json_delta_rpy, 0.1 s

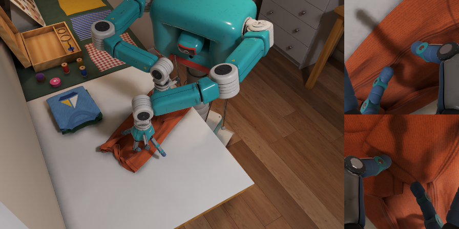R 384 24 45, 1 -1 -100, 87 49 0, 37, tips 0 -26 123, 96 0 108, 0 25 123, -97 0 108. L 583 64 43, 3 -6 -100, 100 2 3, 34, tips 0 24 123, 96 0 109, 0 -24 123, -92 0 112. Base. Camera 1077 497 982, -55 -34 -76, -53 85 0

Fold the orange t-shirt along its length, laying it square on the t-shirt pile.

{"right": {"position": {"x": -1.0, "y": 1.7, "z": -8.0}}, "left": {"position": {"x": 0.5, "y": -0.8, "z": -8.0}}}
